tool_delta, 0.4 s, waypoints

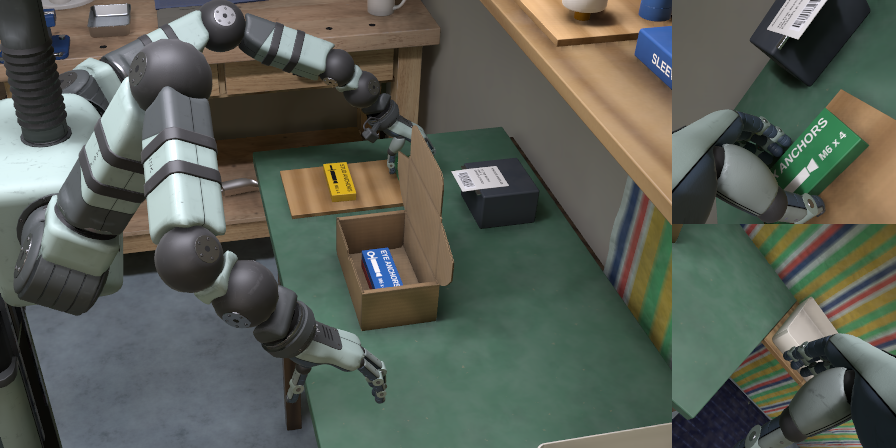R -3 776 729, 0 100 0, 98 0 19, 81, tips 13 -10 103, 18 89 104, 3 90 105, -11 90 102. L 146 952 1494, 1 100 -1, -99 0 -15, 54, tips 13 -6 105, 18 -73 105, 3 -72 105, -10 -73 102. Base. Camera 1835, 0 59 81, 100 0 0

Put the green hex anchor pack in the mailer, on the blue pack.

R500500500500500500500 L501500511500500499499t500498500i500501500m500502500r500502500 B500500500
